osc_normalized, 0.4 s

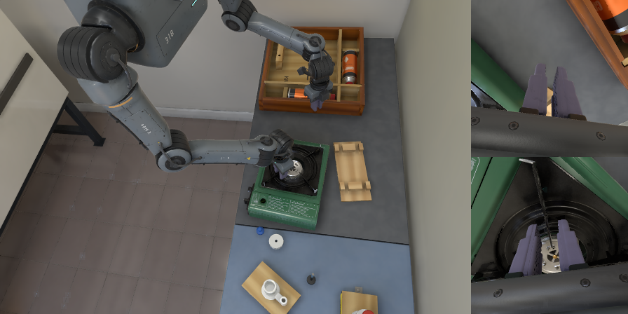R 346 -26 96, 0 0 -100, -82 57 0, 24. L 381 273 147, 0 0 -100, 59 81 0, 12. Base. Camera 576 -583 1262, -31 41 -86, 90 41 -13

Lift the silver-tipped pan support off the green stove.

[-0.002, 0.005, -0.021, 0.000, 0.000, 0.000, 1.00, 0.000, 0.000, 0.000, 0.000, 0.000, 0.000, 0.73, 0.000, 0.000, 0.000]
